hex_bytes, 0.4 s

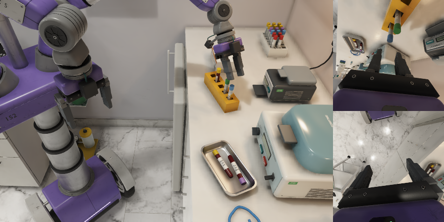R -196 444 459, 0 100 0, 73 0 68, 94. L 246 551 760, 30 82 -49, 86 0 51, 38. Camera 714, 0 69 72, 100 1 0

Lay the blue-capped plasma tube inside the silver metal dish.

80080080080080080000095A7F59CE800800800BD0
